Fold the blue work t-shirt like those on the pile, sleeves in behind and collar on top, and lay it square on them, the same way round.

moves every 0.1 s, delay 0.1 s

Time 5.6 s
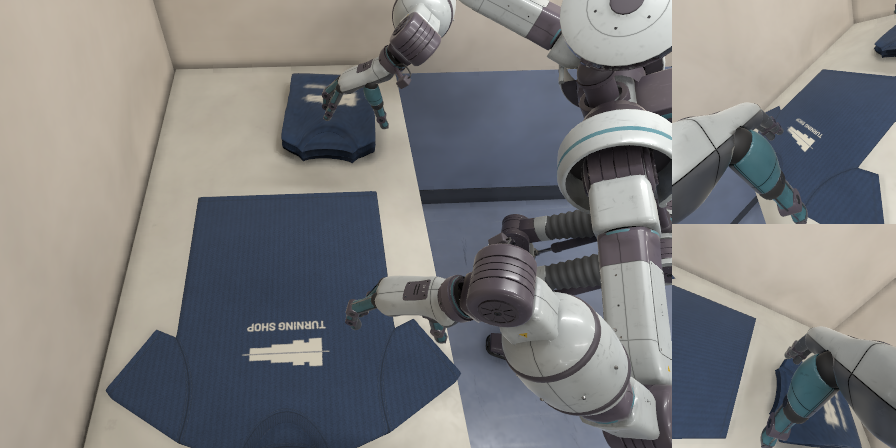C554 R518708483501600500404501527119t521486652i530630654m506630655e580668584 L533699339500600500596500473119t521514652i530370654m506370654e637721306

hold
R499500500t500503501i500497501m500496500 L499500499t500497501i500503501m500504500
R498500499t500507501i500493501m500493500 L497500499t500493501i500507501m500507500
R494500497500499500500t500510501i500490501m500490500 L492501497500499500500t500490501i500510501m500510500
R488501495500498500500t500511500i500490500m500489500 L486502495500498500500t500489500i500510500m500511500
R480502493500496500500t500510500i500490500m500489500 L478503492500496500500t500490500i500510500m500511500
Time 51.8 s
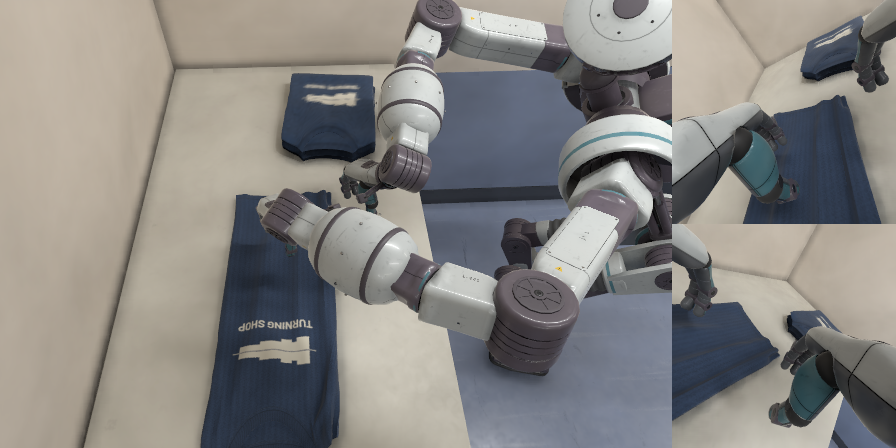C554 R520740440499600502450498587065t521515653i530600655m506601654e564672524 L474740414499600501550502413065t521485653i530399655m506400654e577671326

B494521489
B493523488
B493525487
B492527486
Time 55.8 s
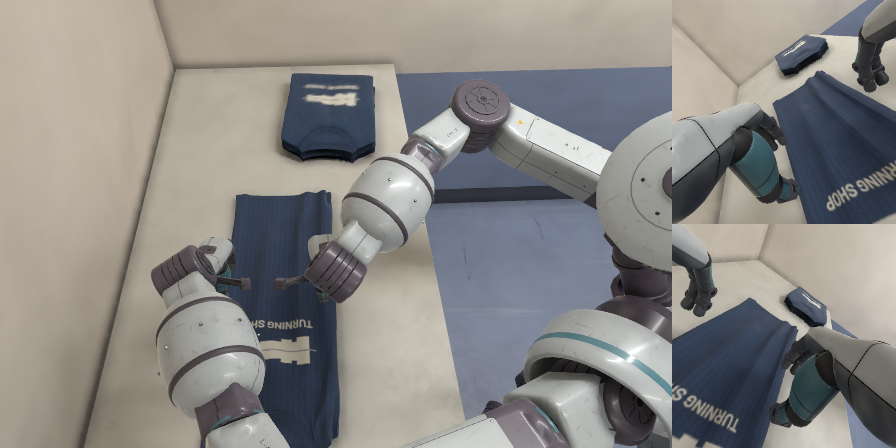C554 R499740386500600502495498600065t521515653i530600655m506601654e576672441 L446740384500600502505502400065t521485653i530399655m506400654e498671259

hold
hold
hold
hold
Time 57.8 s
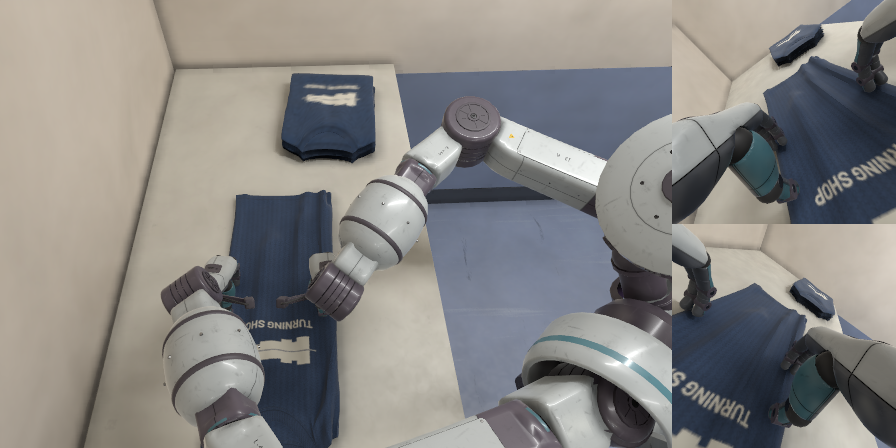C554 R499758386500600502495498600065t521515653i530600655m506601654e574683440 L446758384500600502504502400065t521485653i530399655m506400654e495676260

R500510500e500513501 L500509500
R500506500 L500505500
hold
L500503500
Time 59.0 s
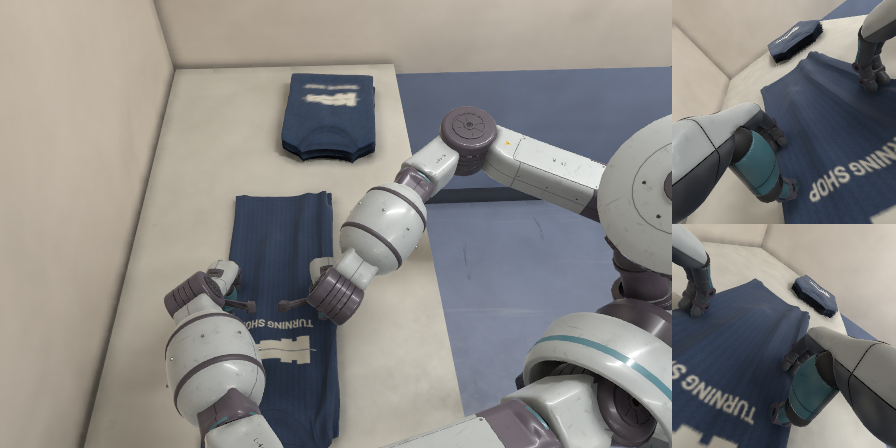C554 R499762386500600502495498600061t521516653i530598655m506598654e574689441 L446762384500600502505502400060t521483653i530402655m506402654e495676261

Ri500495500m500495500 Li500505500
Rt500505500i500495500m500495500 Li500505500m500505500
Ri500494500m500495500 Lt501496500i500505500m500504500
Rt500505500i500494500m500495500 Lt501495500i500505500m500504500
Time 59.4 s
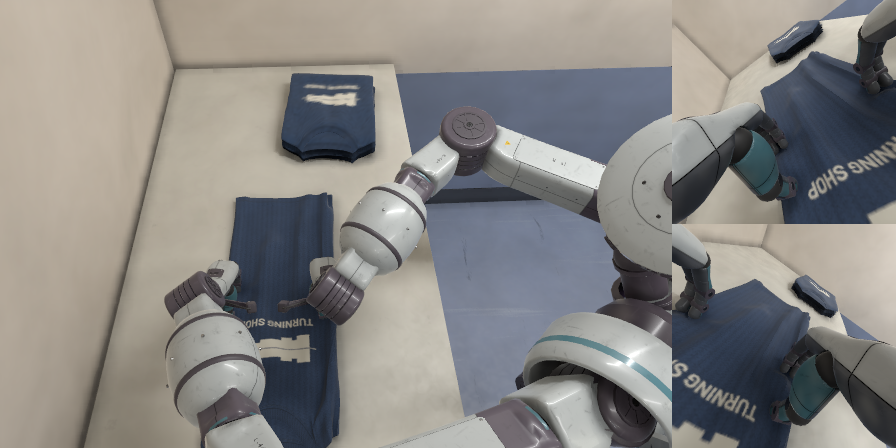C554 R499762386500600502496498600052t521519653i530592655m506592654e574689441 L446762384500600501505501400051t521480653i530408655m506409654e495676261

Rt500505500i500494500m500495500 Li500505500m500504500
Rt500505500i500494500m500495500 Lt501495500i500506500m500504500
Rt500505500i500494500m500495500 Lt500495500i500506500m500504500
Rt500505500i500494500m500495500 Lt500495500i500506500m500504500
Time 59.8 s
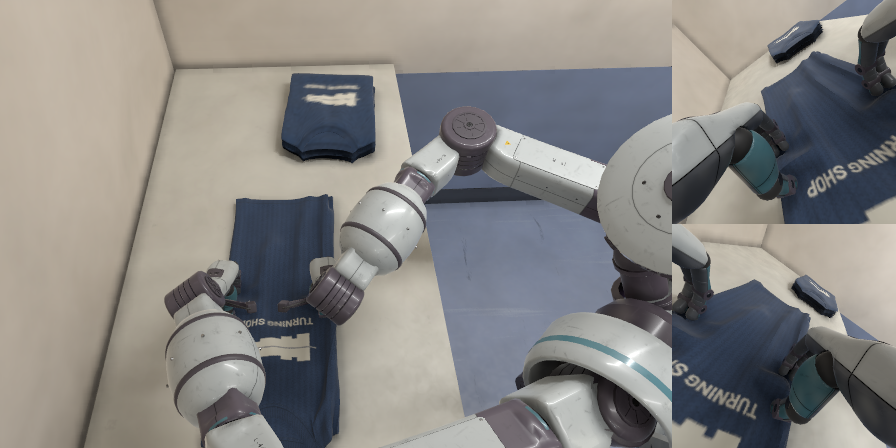C554 R499762386500600502496498600043t521523653i530586655m506586654e574689441 L446762384500600502505502400044t521477653i530413655m506414654e495676261

Rt500506500i500493500m500495500 Lt500495500i500506500m500504500
Rt500506500i500493500m500495500 Lt500494500i500506500m500504500
Rt500506500i500493499m500495500 Li500507500m500504501
Rt500506500i500493499m500495500 Lt500494500i500507500m500504501
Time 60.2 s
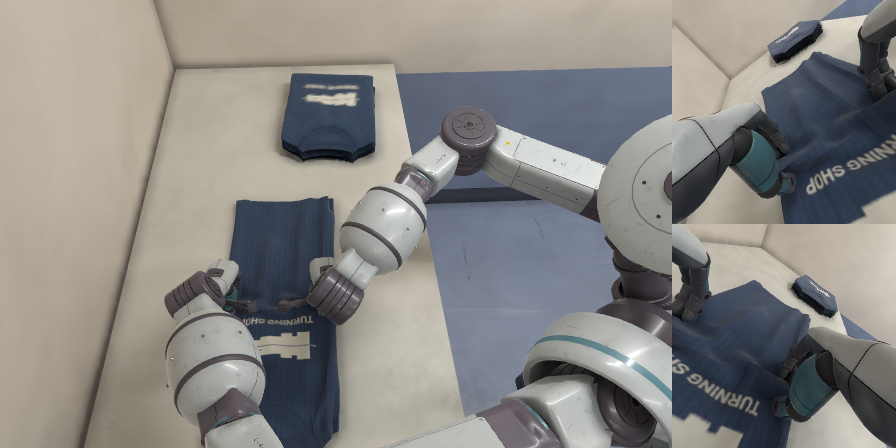C554 R499762386500600502496498600032t521527653i530578655m506580654e574689441 L446761384500600502505502400034t521474653i530419655m506419654e495676261

Rt501507499i500493499m500495500 Lt501494500i500507499m500505500
Rt501507500i500495500m500495500 Lt501493500i500508500m500506500
Rt500507500i500495500m500495500 Lt501493500i500507500m500506500
Ri500495500m500495500 Lt500493500i500507500m500505500
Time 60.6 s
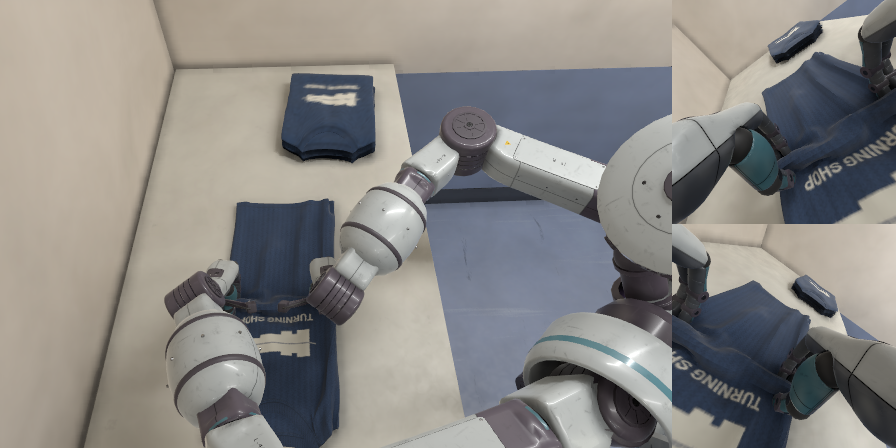C554 R499762386500600502496498600019t521533653i530571655m506573654e574689441 L446761384500600502505502400023t521469654i530426655m506425655e495676261

Rt500507500i500494500m500495500 Lt500493500i500508499m500506500
Rt500507500i500494500m500495500 Lt500492500i500508499m500506500
Rt500508499i500494499m500495500 Lt500492499i500508498m500506499
Rt500503499i500494499m500495500 Lt500496499i500506499m500506500
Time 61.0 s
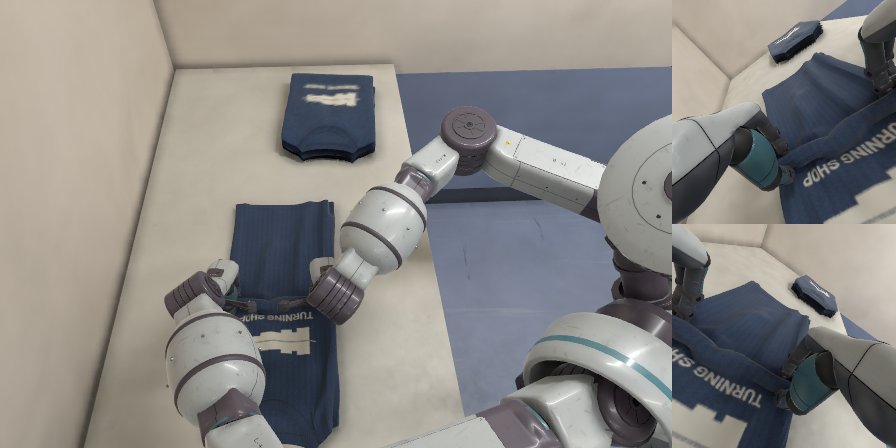C554 R499762386500600502496498600011t521537654i530567655m506569655e574689441 L446761384500600502505502400012t521464654i530433655m506431655e495676261

Rm500494500 Li500503499m500506500
Rt501510498i500495498m500498499 Lt500494499m500503500
Rt502522494i499488495m500495496 Lt501482495i499509496m500503497
Rt503534488i498481491m501492494 Lt503470491i499517493m500506495
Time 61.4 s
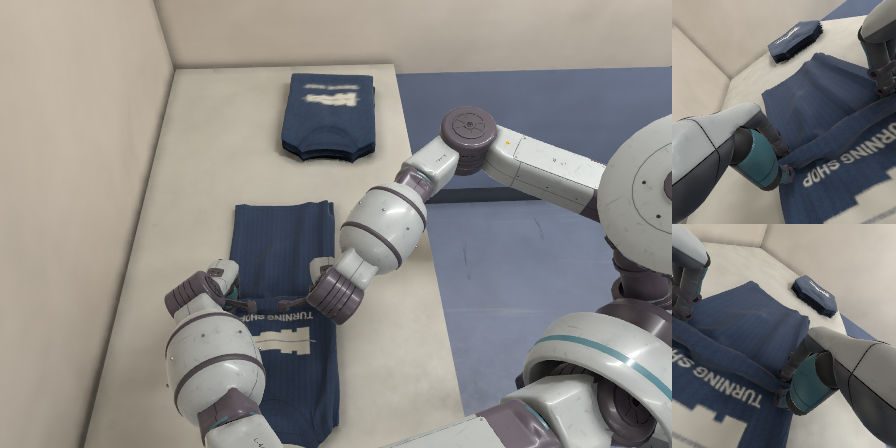C554 R499762386500600502496498600007t521537654i530563655m506564655e574689441 L446761384500600502505502400007t521463654i530436655m506437656e495676261

Rt504536486i498478489m501489494 Lt504462486i498523490m501510494
Ri496479490 Li498522490
Ri492482492
Rt505534487i496480491m501489495 Li497522490
